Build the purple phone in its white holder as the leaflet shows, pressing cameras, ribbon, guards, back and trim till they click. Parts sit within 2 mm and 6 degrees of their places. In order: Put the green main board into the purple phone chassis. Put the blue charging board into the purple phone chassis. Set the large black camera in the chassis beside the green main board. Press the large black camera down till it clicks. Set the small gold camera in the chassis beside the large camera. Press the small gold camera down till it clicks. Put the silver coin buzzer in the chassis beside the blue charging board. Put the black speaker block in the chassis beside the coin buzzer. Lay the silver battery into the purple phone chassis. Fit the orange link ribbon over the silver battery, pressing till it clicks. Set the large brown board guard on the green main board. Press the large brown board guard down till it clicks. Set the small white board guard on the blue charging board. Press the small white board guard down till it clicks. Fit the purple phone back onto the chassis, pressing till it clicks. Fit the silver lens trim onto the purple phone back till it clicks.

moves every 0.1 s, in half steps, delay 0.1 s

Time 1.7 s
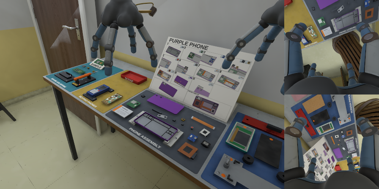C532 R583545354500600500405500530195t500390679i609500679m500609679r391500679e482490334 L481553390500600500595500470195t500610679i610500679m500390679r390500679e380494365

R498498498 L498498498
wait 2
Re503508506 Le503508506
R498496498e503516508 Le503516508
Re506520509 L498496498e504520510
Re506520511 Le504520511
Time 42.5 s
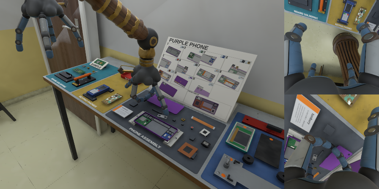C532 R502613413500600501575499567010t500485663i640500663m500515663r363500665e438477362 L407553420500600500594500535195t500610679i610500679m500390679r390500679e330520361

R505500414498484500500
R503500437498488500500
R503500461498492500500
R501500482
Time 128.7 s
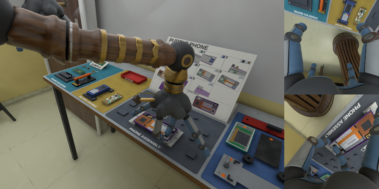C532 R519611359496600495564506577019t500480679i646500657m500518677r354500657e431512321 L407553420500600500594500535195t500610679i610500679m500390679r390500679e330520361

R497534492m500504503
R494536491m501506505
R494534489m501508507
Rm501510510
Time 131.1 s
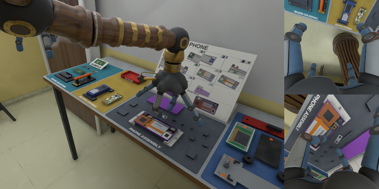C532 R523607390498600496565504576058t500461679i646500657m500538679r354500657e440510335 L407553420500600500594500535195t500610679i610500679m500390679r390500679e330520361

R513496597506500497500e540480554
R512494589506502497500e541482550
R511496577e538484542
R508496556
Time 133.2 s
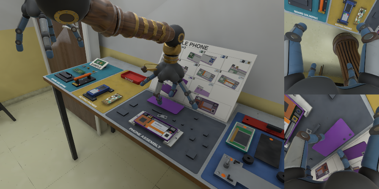C532 R528611417500600500565500576068t500456679i646500657m500544679r354500657e455507350 L407553420500600500594500535195t500610679i610500679m500390679r390500679e330520361

R502516498
hold
hold
Rt500503500m500497500
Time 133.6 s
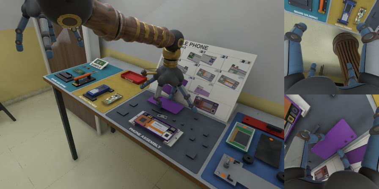C532 R528614417500600500565500576068t500456679i646500657m500543679r354500657e456508349 L407553420500600500594500535195t500610679i610500679m500390679r390500679e330520361

Rt500505500m500495500
Rt500505500m500495500
Rt500505500m500499500
Rt500501499i499500501m500496498r501500501
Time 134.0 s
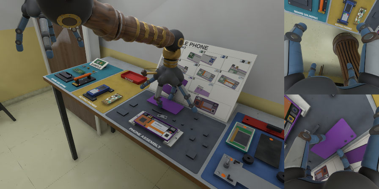C532 R528614417500600500565500576061t500460679i646500657m500541679r354500657e456508349 L407553420500600500594500535195t500610679i610500679m500390679r390500679e330520361

Rt500502499i494500505m500495498r506500505
Ri493500506r507500506
R502500498i493500506r508500506
Ri493500505r508500506
hold
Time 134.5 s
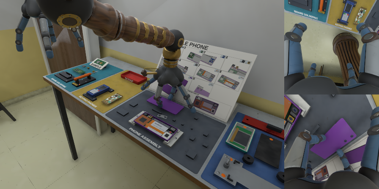C532 R528614417500600500565500576061t500460679i640500663m500541679r361500663e456508349 L407553420500600500594500535195t500610679i610500679m500390679r390500679e330520361

Ri497500502r505500503
R502498498i497500502r503500502
R501490496
R499478492
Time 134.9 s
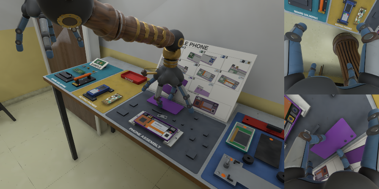C532 R528614417500600500565500576061t500460679i634500667m500541679r368500668e456508349 L407553420500600500594500535195t500610679i610500679m500390679r390500679e330520361

R491472473e474492492
R481474451e460496479
R473482426e448506458
R465490407e441512443
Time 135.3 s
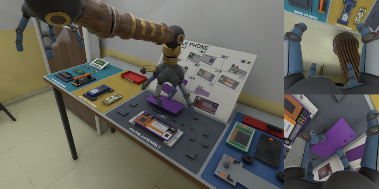C532 R526609412500600500565500576061t500460679i632500668m500541679r368500668e450507346 L407553420500600500594500535195t500610679i610500679m500390679r390500679e330520361

R464496397e440512435
R464500397e444510437
R467502404e451504442
R471502414e459500450
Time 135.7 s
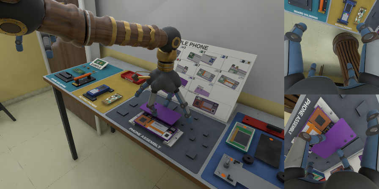C532 R518608391500600501565499576061t500460679i632500668m500541679r368500668e436510331 L407553420500600500594500535195t500610679i610500679m500390679r390500679e330520361

R478502435
R485502460
R493500481
hold
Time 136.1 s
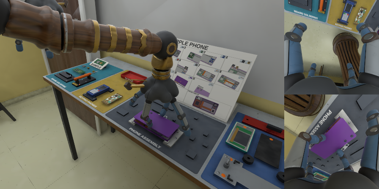C532 R513608377500600501565499576061t500460679i632500668m500541679r368500668e428509322 L407553420500600500594500535195t500610679i610500679m500390679r390500679e330520361

hold
R502498498498500500500
hold
hold
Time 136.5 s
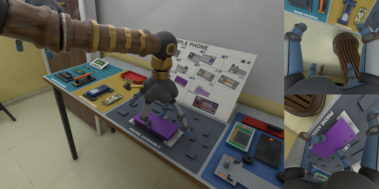C532 R513608376500600500565500576061t500460679i632500668m500541679r368500668e428509322 L407553420500600500594500535195t500610679i610500679m500390679r390500679e330520361

hold
hold
hold
R502508500
R500518500
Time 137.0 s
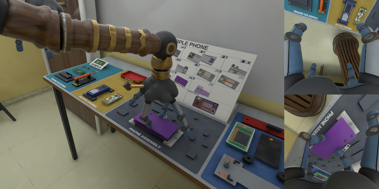C532 R513608376500600500565500576061t500460679i632500668m500541679r368500668e428509322 L407553420500600500594500535195t500610679i610500679m500390679r390500679e330520361

R500518500
R502516498502498500500
R502518498
R501524496
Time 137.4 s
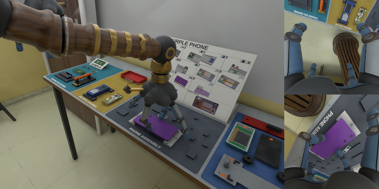C532 R512611377500600500564500577061t500460679i632500668m499541679r368500668e429510322 L407553420500600500594500535195t500610679i610500679m500390679r390500679e330520361

R504532497
R504538497
hold
R501538496
